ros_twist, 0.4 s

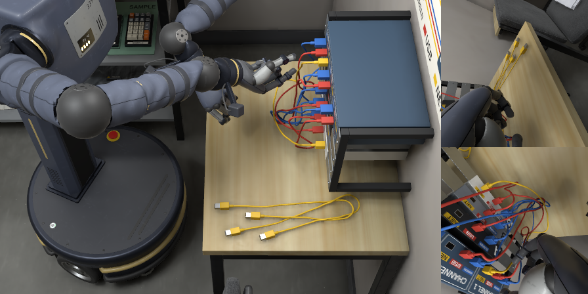R 582 100 248, 63 76 14, 2 17 -99, 26, tips 15 18 124, 15 76 125, 6 43 76, -10 40 66, -22 40 58. L 447 41 80, 37 34 -86, -67 74 0, 15, tips 17 -25 107, 17 -68 108, 6 -43 74, -10 -40 66, -21 -39 60. Camera 886 -827 1394, -26 49 -84, 90 43 -3

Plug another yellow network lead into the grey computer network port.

right_twist: {linear: {x: -0.010, y: -0.126, z: 0.000}, angular: {x: 0.06, y: -0.28, z: 0.52}}
right_gripper: {position: 0.017}
right_thumb: {thumb_x: 0.000, thumb_y: 0.016, thumb_z: 0.000}
right_index: {index_x: 0.001, index_y: -0.016, index_z: 0.000}
right_middle: {middle_x: 0.000, middle_y: 0.000, middle_z: -0.003}
right_ring: {ring_x: 0.000, ring_y: 0.000, ring_z: 0.000}
right_little: {little_x: 0.002, little_y: -0.003, little_z: 0.004}
left_twist: {linear: {x: 0.000, y: 0.000, z: 0.000}, angular: {x: 0.00, y: 0.00, z: 0.00}}
left_gripper: {position: 0.015}
left_thumb: {thumb_x: 0.000, thumb_y: 0.000, thumb_z: 0.000}
left_index: {index_x: 0.000, index_y: 0.000, index_z: 0.000}
left_middle: {middle_x: 0.000, middle_y: 0.000, middle_z: 0.000}
left_ring: {ring_x: 0.000, ring_y: 0.000, ring_z: 0.000}
left_little: {little_x: 0.000, little_y: 0.000, little_z: 0.000}
